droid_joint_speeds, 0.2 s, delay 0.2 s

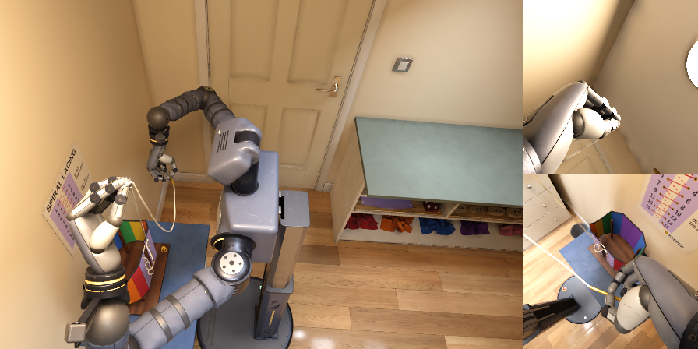R joints 70 62 -48 133 108 -90 56, 312 -156 509, -58 19 -79, 77 45 -45, 0, tips 18 37 107, 19 52 108, 6 45 65, -10 42 58, -22 41 53. L joints 92 44 7 97 118 -50 112, 235 316 1118, -55 -60 58, -84 42 -35, 0, tips 13 -44 124, 21 -50 125, 4 -49 126, -13 -48 122, -28 -49 110. Torso joints 922. Base. Camera 46 649 1600, -4 -61 -79, -100 -3 7

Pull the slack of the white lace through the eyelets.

[0.62, -0.90, -0.09, -0.38, 0.14, -0.10, 0.50, 1.00, 0.000, 0.000, 0.000, 0.000, 0.000, 0.000, 0.000, 0.000, 0.000, 0.000, 0.000, 0.000, 0.000, 0.000, 0.000, 0.88, 0.29, -0.54, -0.54, -0.45, 0.09, 0.65, 0.99, 0.000, 0.000, 0.000, 0.000, 0.000, 0.000, 0.000, 0.000, 0.000, 0.000, 0.000, 0.000, 0.000, 0.000, 0.000, 0.000, 0.000, 0.000, 0.00]
